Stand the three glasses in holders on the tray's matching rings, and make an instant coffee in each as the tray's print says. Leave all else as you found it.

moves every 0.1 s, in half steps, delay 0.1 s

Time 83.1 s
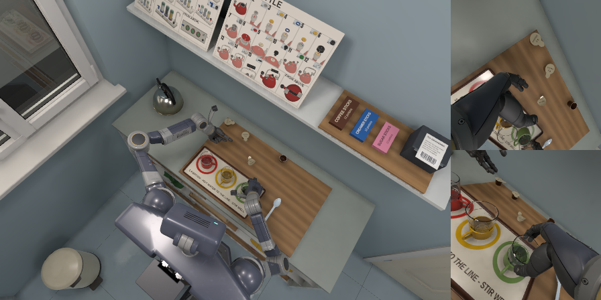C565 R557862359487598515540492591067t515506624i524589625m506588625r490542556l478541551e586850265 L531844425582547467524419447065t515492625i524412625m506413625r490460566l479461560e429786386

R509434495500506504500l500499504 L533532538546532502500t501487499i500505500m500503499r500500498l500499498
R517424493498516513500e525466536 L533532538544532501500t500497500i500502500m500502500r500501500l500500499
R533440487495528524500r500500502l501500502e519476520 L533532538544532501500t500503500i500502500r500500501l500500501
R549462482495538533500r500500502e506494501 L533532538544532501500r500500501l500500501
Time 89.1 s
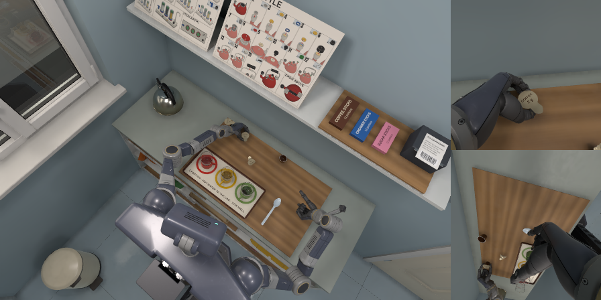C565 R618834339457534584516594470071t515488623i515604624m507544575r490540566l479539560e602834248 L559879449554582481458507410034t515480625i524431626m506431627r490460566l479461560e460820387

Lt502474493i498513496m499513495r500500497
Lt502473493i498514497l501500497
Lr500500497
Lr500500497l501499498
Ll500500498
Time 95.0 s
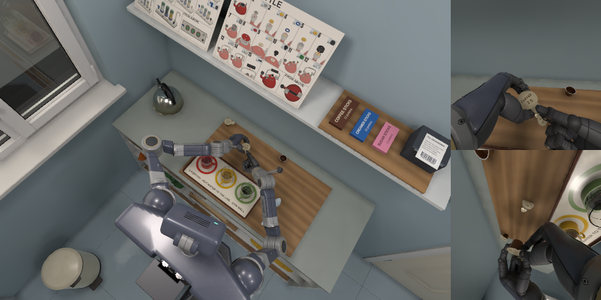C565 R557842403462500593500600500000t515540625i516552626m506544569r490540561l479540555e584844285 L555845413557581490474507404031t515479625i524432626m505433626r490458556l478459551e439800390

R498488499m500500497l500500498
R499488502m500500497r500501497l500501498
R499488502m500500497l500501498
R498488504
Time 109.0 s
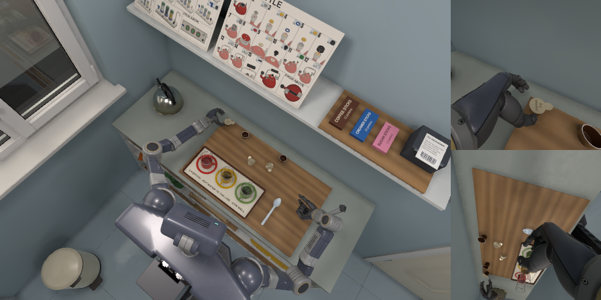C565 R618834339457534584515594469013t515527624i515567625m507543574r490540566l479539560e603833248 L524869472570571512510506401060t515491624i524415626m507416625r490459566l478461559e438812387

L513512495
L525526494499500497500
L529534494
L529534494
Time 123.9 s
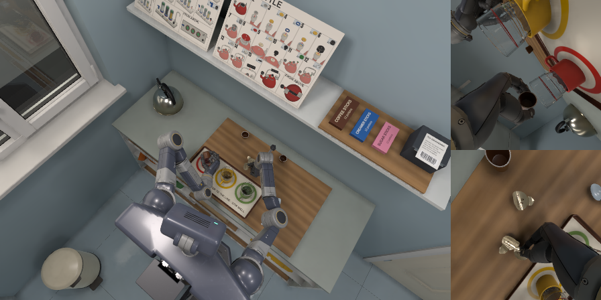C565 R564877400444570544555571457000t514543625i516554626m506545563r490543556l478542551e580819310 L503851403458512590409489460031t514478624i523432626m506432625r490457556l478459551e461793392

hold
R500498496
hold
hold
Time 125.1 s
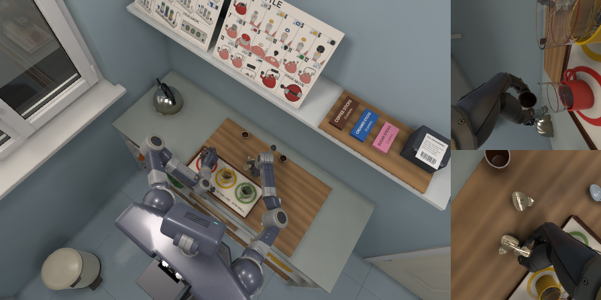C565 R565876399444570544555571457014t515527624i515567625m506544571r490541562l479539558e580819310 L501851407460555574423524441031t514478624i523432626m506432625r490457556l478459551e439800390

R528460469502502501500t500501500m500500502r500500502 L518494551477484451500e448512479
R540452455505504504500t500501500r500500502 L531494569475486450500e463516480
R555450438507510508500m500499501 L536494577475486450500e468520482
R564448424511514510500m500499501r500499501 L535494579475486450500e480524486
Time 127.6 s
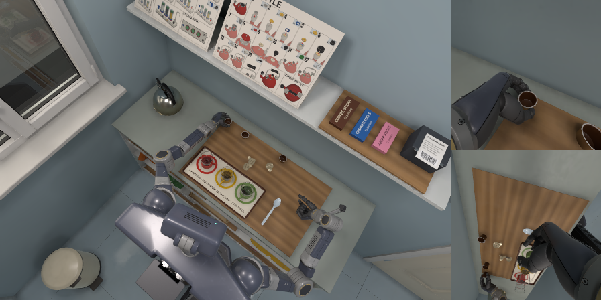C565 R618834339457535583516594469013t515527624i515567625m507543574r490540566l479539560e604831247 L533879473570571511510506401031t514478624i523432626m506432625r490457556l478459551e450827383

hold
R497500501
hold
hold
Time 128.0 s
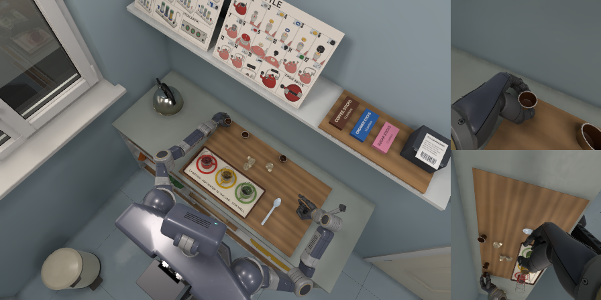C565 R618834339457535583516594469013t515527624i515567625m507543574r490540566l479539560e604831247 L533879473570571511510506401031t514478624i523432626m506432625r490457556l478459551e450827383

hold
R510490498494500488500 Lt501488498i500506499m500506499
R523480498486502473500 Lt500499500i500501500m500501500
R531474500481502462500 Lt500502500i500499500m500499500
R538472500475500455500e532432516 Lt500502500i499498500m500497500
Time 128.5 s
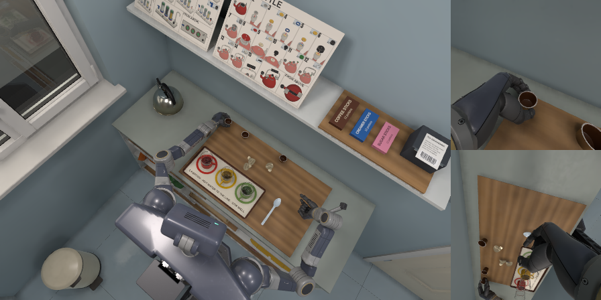C565 R621832339461543582525590464013t515527624i515567625m507543574r490540566l479539560e606828248 L533879473570571511510506401033t515479625i524431626m506432626r490457556l478459551e450827383

R539470501474502454500e530430517 Lt500503500i499496500m500496500
R540470500474502452500e524432519 L497496496t500507500i500490500m500491500r500501502l500501501
R540470500474502452500 L491486496t500512500i500486499m500487500r501504504l501503503
R538470500474502452500 L484470497t500508500r500501505l501502505
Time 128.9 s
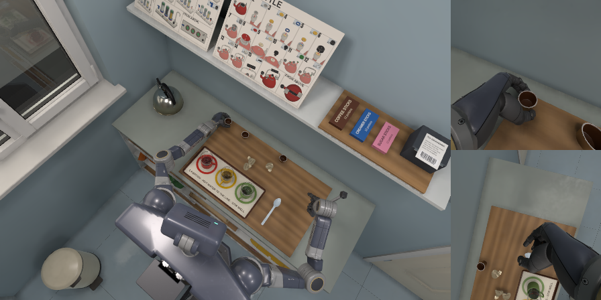C565 R630827339482568571553568448013t515527624i515567625m507543574r490540566l479539560e612813251 L533879473570571511510506401042t514483625i523426626m506427626r490457556l478459551e450827383

R538472500474502452500 L472452493i500495500r500501503
R539474501474502452500 L465438485500504500500i500499500r500500506e447480499
R538474500474502452500e505448527 L466430457500512500500l500500502e428476492
R538474500474502452500e503450526 L471430428502522501500r500501505e420482481
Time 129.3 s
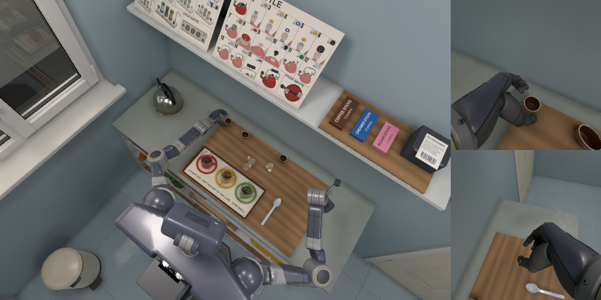C565 R641822339511583555571533437013t515527624i515567625m507543574r490540566l479539560e615801256 L528870472570571511509506401060t514491625i523415626m506416625r490459561l479461556e441825383

R538474500474502452500e499458529 L477434409504528502500m501499500r500500502l500500502e421484475
R539476501474502454500e498466528 L484440401504532502500t501499500e429482472
R539478501474502454500e496472527 L486442400502534501500l501500502e436482471
R539480501476500453500e497476525 L486440400502534501500e443484470
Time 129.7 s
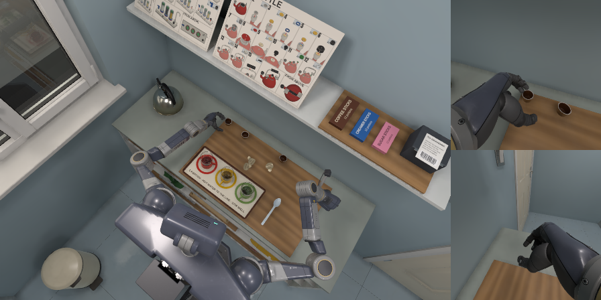C565 R651816339542583537575492434013t515527624i515567625m507543574r490540566l479539560e615791262 L522855453570571499490509401060t515491625i523416626m506416625r490460566l478461558e423821377

R536482500478500458500e496482522 L487440398502532501500e450482471
R528484498482502464500e497486521 L487440398503532499500e456484472
R521488497486502473500 L486440400502534501500e460486472
R513492500491500482500 L486440400502534501500e468486475
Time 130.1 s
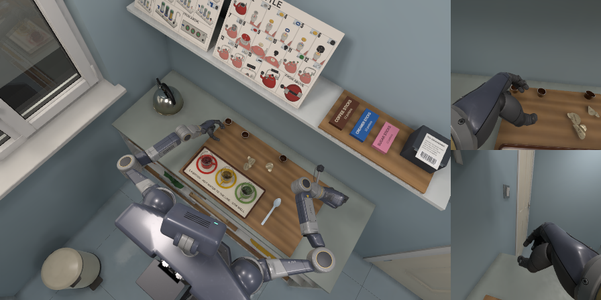C565 R660812339567570523566458438013t515527624i515567625m507543574r490540566l479539560e614787266 L519843431568572484467511406060t515491625i523416626m507415625r490460566l479461559e411817370

R507496499495500491500 L486440400502532501500
L486440400502532501500
L486438400503534499500
R499500497500500500500 L486438400503534499500e483486485
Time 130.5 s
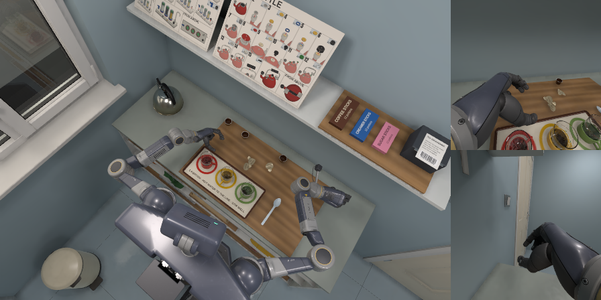C565 R662811339573565520562449440013t515527624i515567625m507543574r490540566l479539560e614786268 L515830408561573470445512417060t515491625i523416626m507415625r490460566l479461559e403814364

L488440401502532501500e485478490
L487440403502532501500e489482495
L489446412502530501500e494486499
L492454425502524501500e496486503
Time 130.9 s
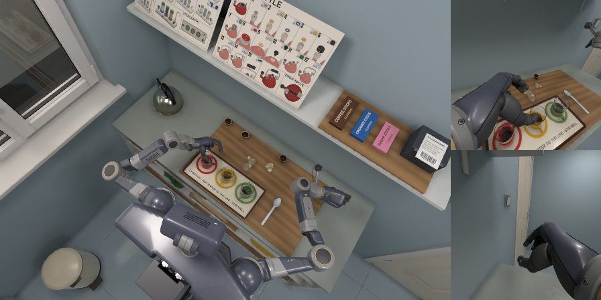C565 R662811339573565520562449440013t515527624i515567625m507543574r490540566l479539560e614786268 L512817386552575458427513433060t515491625i523416626m507415625r490460566l479461559e399811360

L492464443500518500500e498490504
L493476459500514500500e502496505
L497486479e502498505
R499498497 Le503498504
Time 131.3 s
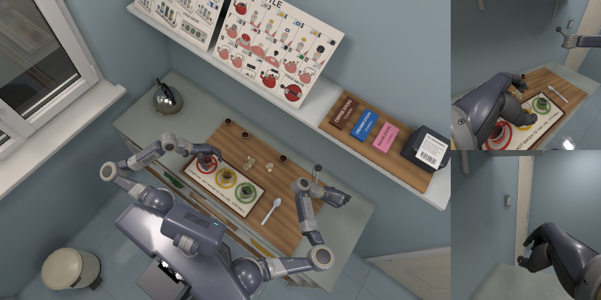C565 R662811339573565520562449440013t515527624i515567625m507543574r490540566l479539560e614786268 L510809373545576452418513444060t515491625i523416626m507415625r490460566l479461559e398808360

hold
hold
hold
L499498497
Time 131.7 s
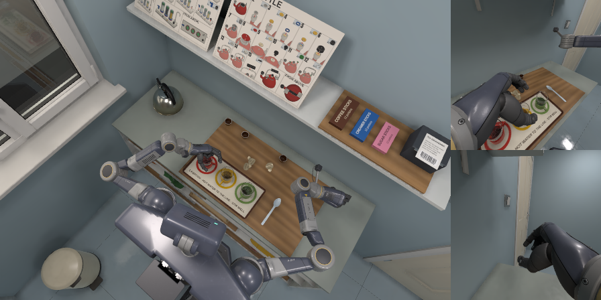C565 R662811339573565520562449440013t515527624i515567625m507543574r490540566l479539560e614786268 L510809373544576452418513445060t515491625i523416626m507415625r490460566l479461559e398808360

hold
R500498496
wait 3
Rt504502500i500504501m500500501
Rt528515497i499521501m499500514r500499505l500499501
Rt547534485i501550492m497529546r498509534l500498513
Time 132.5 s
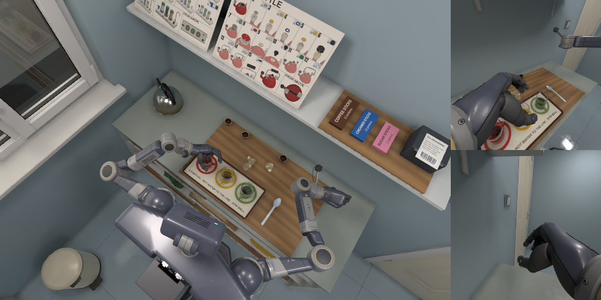C565 R662811338573565520562449440013t516527624i515568625m507543574r490540566l479539560e614786267 L510809373544576452418513445060t515491625i523416626m507415625r490460566l479461559e398808360

Rt547551469i509565476m495582544r494551554l493520539
Rt521558457i508552474m496602516r493595532l483564537
Rt496547462i508526482m501579487r493595498l479579514
Rt488528477i505508493r498559477l484562489
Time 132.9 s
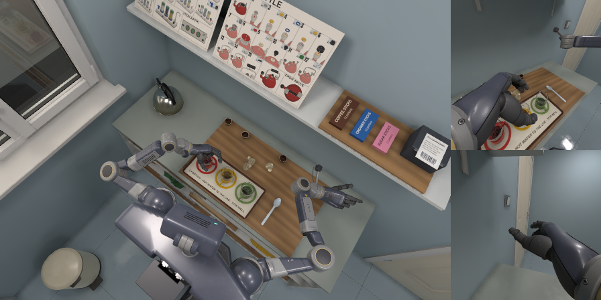C565 R662811338573565520562449440033t571575597i521632608m502614625r484585621l473558599e614786267 L510809373544576452418513445060t515491625i523416626m507415625r490460566l479461559e398808360

Rt495509492i503499501m502508493r500519486l495523489
Rt498501500i501483510m501492505r501501499l498506494
Rt502497503i498460512m500468513r502480512l502493504
Rt501497503i498450504m501448507r503455514l506475508
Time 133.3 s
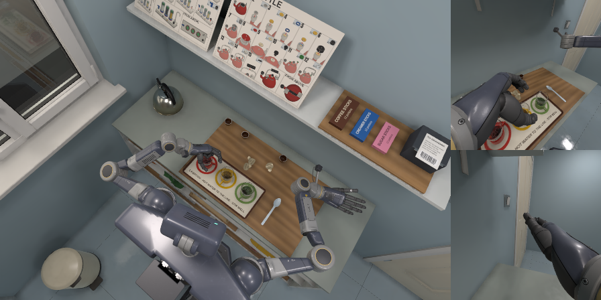C565 R662811338573565520562449440024t561601575i526635605m504646609r482643600l458617591e614786267 L510809373544576452418513445060t515491625i523416626m507415625r490460566l479461559e398808360

Rt503496503i498460494m500449497r504445504l509459504
Rt504497501i499481493m500470493r503457494l508463496
Ri500493496r501478492l505477493
Rt502498501i500497498m500496497r500493496
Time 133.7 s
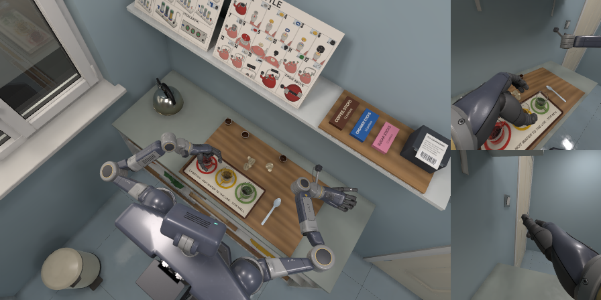C565 R662811338573565520562449440000t563598579i523583607m505588614r487586610l467578596e614786267 L510809373544576452418513445060t515491625i523416626m507415625r490460566l479461559e398808360

Rl501496499
Ri500499499 Lt500501500i500499500m500501500
Lt500505501i499493501m499512496
Lt500513500i496486500m498530481
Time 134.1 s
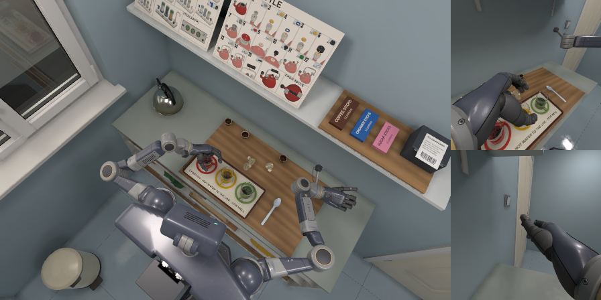C565 R662811338573565520562449440000t565596580i523580605m505584611r487579606l469569592e614786267 L510809373544576452418513445060t515491625i523416626m507415625r490460566l479461559e398808360

Lt500518499i494482499m499536463
Lt500516498i493486498m500527460
Lt500510498m501512471
Lm501504487
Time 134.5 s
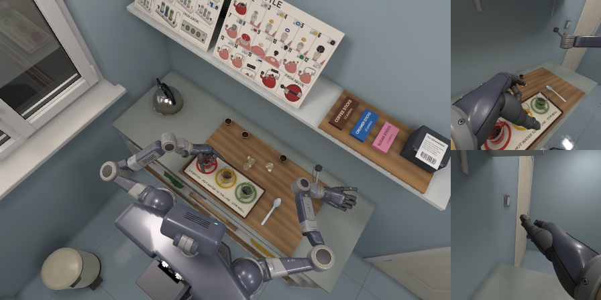C565 R662811338573565520562449440000t565596580i523580605m505584611r487579606l469568592e614786267 L510809373544576452418513445068t515508624i518397625m505453591r490460566l479461559e398808360

Lm501502493
Lm500500496
B500502503
B502508513
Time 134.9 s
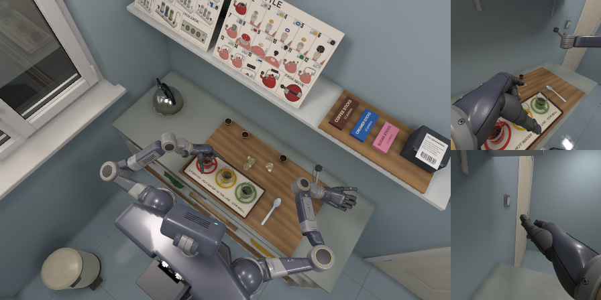C565 R662811338573565520562449440000t565596580i523580605m505584611r487579606l469568592e614786267 L510809373544576452418513445070t515512623i515396624m506457576r490460566l479461559e398808360

Lm500500499 B504516528
B505524542
L490502506499500497500 B506530553
B507536562
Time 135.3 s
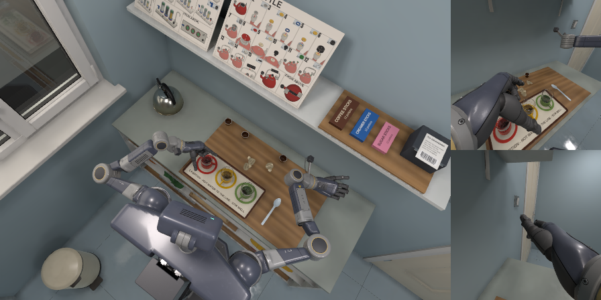C565 R653811356571566526567450445000t565596580i523580605m505584611r487579606l469568592e609786282 L498809378548576456422513439071t515512623i515396624m506456574r490460566l479461559e387808358

B507539568
L497498496 B507541570
B506541570
B506539568
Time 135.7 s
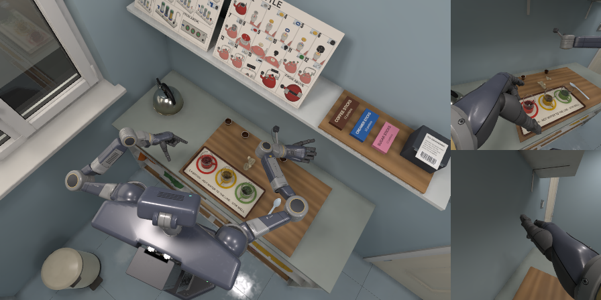C565 R619811402564566540576449460000t565596580i523580605m505584611r487579606l469568592e592786319 L463809392557575466436514424071t515512623i515396624m506457574r490460566l479461559e359809348

B506534562
B506529552
B505523540
B503516527
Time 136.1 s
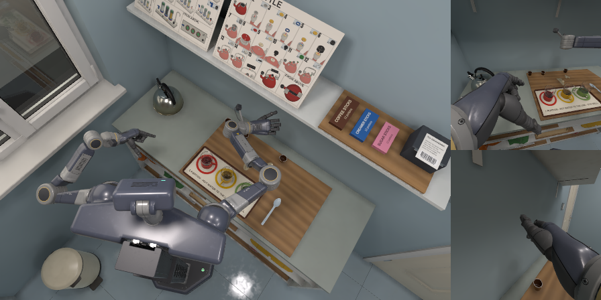C565 R579810436556565551582449475000t565596580i523580605m505584611r487579606l469568592e569786350 L428809396562575478452514413071t515512623i515396624m506457574r490460566l479461559e335809333

B501507513
B502503508
B507506515
B512513530
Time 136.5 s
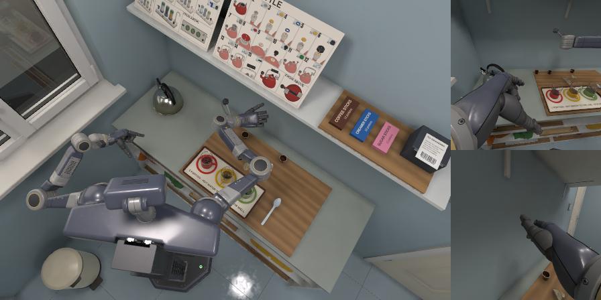C565 R567810444553565554584449480000t565596580i523580605m505584611r487579606l469568592e562786358 L418809396563575481457514411071t515512623i515396624m506457574r490460566l479461559e329809329

B517519544
R484498506 B521525555
B524529563
B526531568
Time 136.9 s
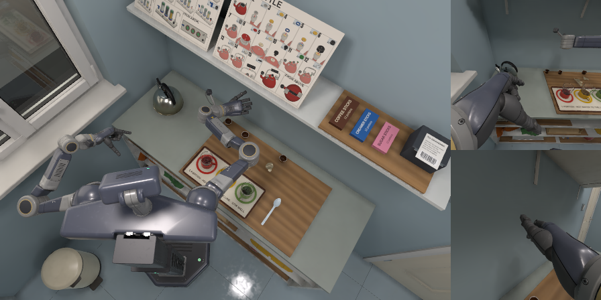C565 R541811466545566561586450491000t565596580i523580605m505584611r487579606l469568592e546786380 L400809399565575489469513406071t515512623i515396624m506457574r490460566l479461559e319809321

B527532570
B526531570
B524530567
B522527560
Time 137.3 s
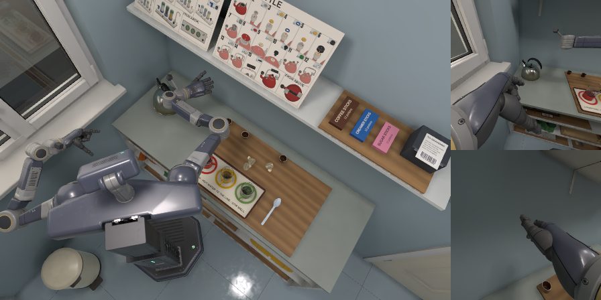C565 R489811494531566569586449509000t565596580i523580605m505584611r487579606l469568592e513786411 L365809399566575503490514401071t515512623i515396624m506457574r490460566l479461559e303809305

B519522550
B515517539
B510511526
B504505512
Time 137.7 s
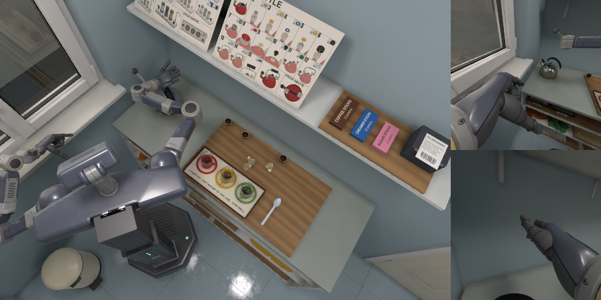C565 R446810507520565573583449523000t565596580i523580605m505584611r487579606l469568592e484786429 L340809393565575514506514401071t515512623i515396624m506457574r490460566l479461559e295809290

hold
hold
hold
hold
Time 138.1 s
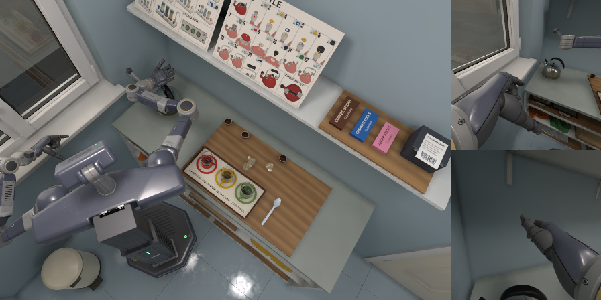C565 R442810507518565573583449524000t565596580i523580605m505584611r487579606l469568592e480786431 L338809391564575515508514401071t515512623i515396624m506457574r490460566l479461559e294809288

hold
hold
hold
L504498497
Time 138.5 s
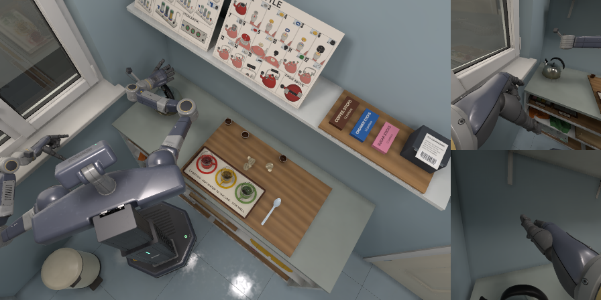C565 R442811508518566573583449525000t565596580i523580605m505584611r487579606l469568592e480786431 L337809392564575515508514401071t515512623i515396624m506457574r490460566l479461559e294809288

hold
R501500498
R503522495
R504552491
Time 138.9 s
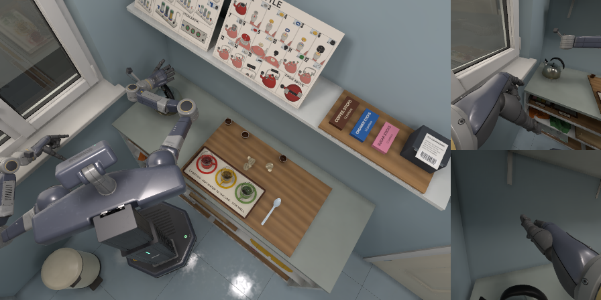C565 R442811508518565573583449525000t565596580i523580605m505584611r487579606l469568592e480786431 L337809392564575515508514401071t515512623i515396624m506457574r490460566l479461559e294809288

R508568493e499536502
R509570495e497534501
R507558499e495528502
R505542503
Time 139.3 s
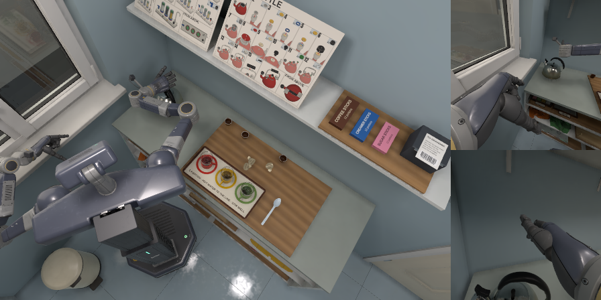C565 R443824507518565573583449525000t565596580i523580605m505584611r487579606l469568592e481793431 L337809392564575515508514401071t515512623i515396624m506457574r490460566l479461559e293809288

R504522502
hold
hold
R501516503
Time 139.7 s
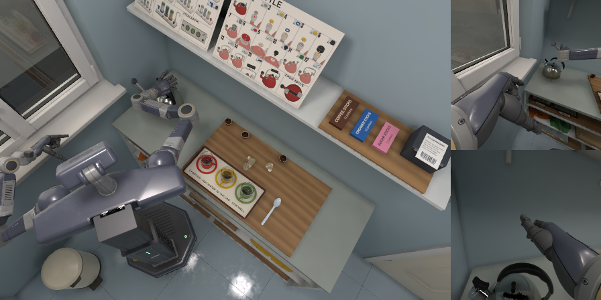C565 R443830507518565573583449525000t565596580i523580605m505584611r487579606l469568592e480796431 L337809392564575515508514401071t515512623i515396624m506457574r490460566l479461559e293809289

R501536507502502501500
R501552512
R500558513e481530502
R501556512501500498500e479526503
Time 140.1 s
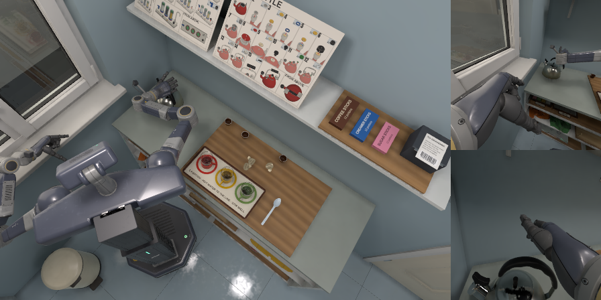C565 R443838509519565574583449523000t565596580i523580605m505584611r487579606l469568592e478801431 L337809392564575515508514401071t515512623i515396624m506457574r490460566l479461559e293809289

R503550508501502498500
R502540505
R502528505
R501514503
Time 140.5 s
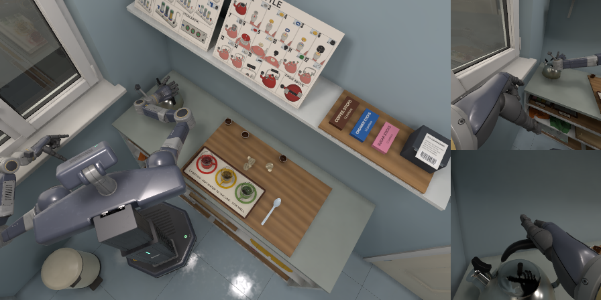C565 R444849512520565574583449522000t565596580i523580605m505584611r487579606l469568592e475807431 L337809392564575515508514401071t515512623i515396624m506457574r490460566l479461559e293809289

hold
hold
Ri499489494m500487494r501488494l501491494
Ri499487493m500485492r501486492l501490493
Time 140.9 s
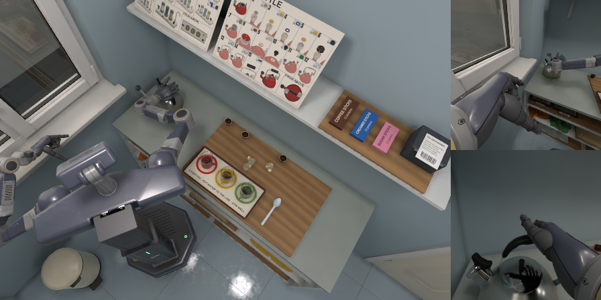C565 R443851512520565574583449523000t565596580i523580605m505584610r487578606l469568591e474808431 L337809392564575515508514401071t515512623i515396624m506457574r490460566l479461559e293809289

Ri500488492m500486492r501487492l501490493
Ri500489491m500488490r500489490l501492492
Ri500491491m500490490r500490490l501493492
Ri500492490m500491489r500491490l501494491
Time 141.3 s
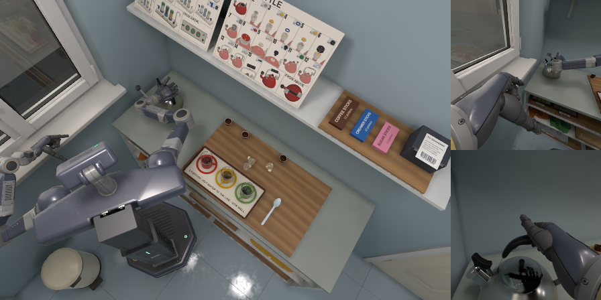C565 R443851512520565574583449523000t565596580i522563594m505565599r488561594l470555581e474808431 L337809392564575515508514401071t515512623i515396624m506457574r490460566l479461559e293809289

Ri500494490m500493489r500493489l500495491
Ri500494490m501493489r500494489l500496491
Ri500494490m500493488r500494489l500500501
Ri500500501m500493488r500494488
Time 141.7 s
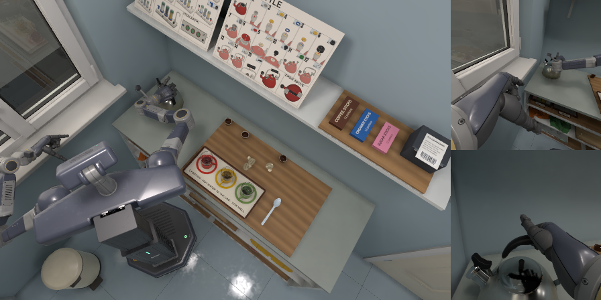C565 R444851512520565574583449523000t565596580i522555582m505555584r488551580l471549570e474808431 L337809392564575515508514401071t515512623i515396624m506457574r490460566l479461559e293809289

Rm500494488r500495488
Ri500500499m500501500r501500500l500500499
Rt498501500i500499499m500500499r501500500l500499499
Rt496502500i500499498m500500499r500500499l500499499
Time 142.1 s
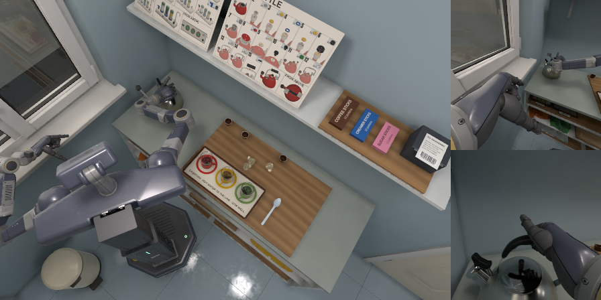C565 R444851512520565574583449523000t565596580i522555582m505550575r488547571l471550574e474808431 L337809392564575515508514401071t515512623i515396624m506457574r490460566l479461559e293809289

Rt495502499i500499498m500500498r499500499l500499499
Rm500500498r499500499
Rt496502499r500500499
Rt495502499i500499498r500500499l500499499
Ri500499497m500500498r500500499l500499498
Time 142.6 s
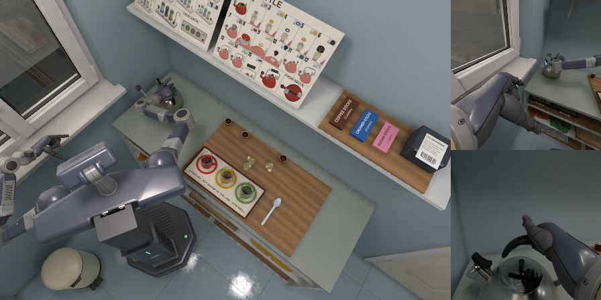C565 R444851512520565574583449523000t559598579i522554581m505550573r488547569l471549572e474808431 L338809392564575515508514401071t515512623i515396624m506457574r490460566l479461559e293809289

Rr500500498
Rt498501500i500499496m500500498l500499498
Rm500500497r500500498l500499498
Ri500499496m500500496r500500497
Ri500499496l500499498
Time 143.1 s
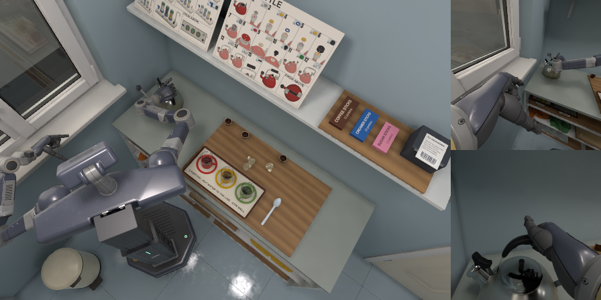C565 R444851512520565573583449523000t554600578i522553579m505550570r488547567l471548570e474808431 L338809392564575515508514401071t515512623i515396624m506457574r490460566l479461559e293809289

Rm500500496r500500497
Ri500499496r500500497
Rm500500496l500500498
Ri500499497r500500497 Lt500496501i500504501
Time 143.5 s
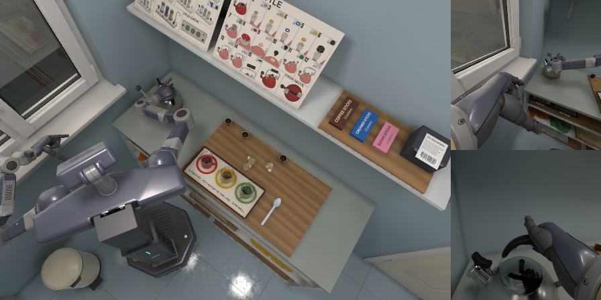C565 R444851512520565574583449523000t554600578i522552577m505549567r488547563l471547568e474808431 L338809392564575515508514401071t515512623i515396624m506457574r490460566l479461559e293809289

R500482496 Lt500488501i500512501
R500466496m500500497l500500499 L501498498i500512500
R503448495502498501500m500500499e513470502 Lt500487500i500508499
R503438493501494503500i500500497l500500499e522464500 Lt500488500i500509499
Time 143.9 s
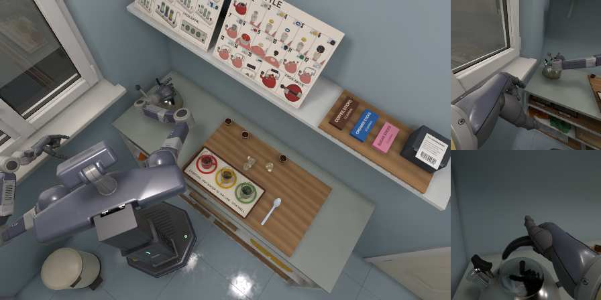C565 R443849513520565574583448523000t554600578i522550576m505547566r488546561l471547566e474807431 L338809392564575515508513401055t515502624i515408626m506457574r490460566l479461559e293809289

R507436490501488503500i500500497m500501498l500500499e536462495 Lt500487500i500511500
R510434485499480502500 Lt500495500i500506500
R513448482499474502500i501500495m500502495r500501497l500500498 Lt500489500i500511500m500500498r500500498l500500499
R516464481499470502500 Lt500501500i500501500m501500500r499500500l500500501
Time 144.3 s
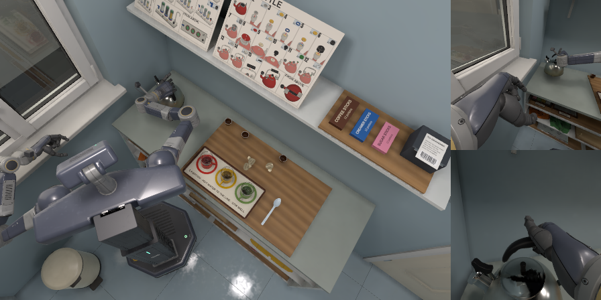C565 R444838511513564576580448530000t554600578i522548577m505546567r488546561l471547565e483799430 L338809392564575515508514401036t515489624i515419625m506457574r490460566l479461559e293809289

R515476483500466504500i501501494e567474468 Lt500492500i500509500m500500499r500500499l500500499
R515476483500464504500i500500495m500502496r500501497l500500499e570474461 Lt500501500i500498500m500500501r500500501l500500501
R516476481498464504500l500500499e569472454 Lt500499500
R516474481498466504500i500500495m500502496e567468450
